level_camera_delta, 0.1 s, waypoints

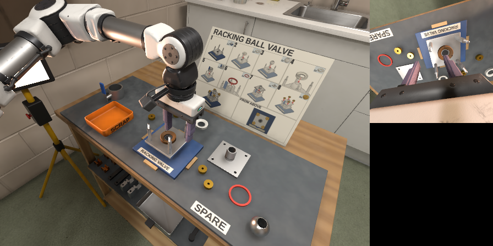R 0 374 365, 0 100 0, -80 0 60, 59. Camera 504, 3 69 73, 100 -5 0

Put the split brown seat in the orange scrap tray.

R482511519500499500500
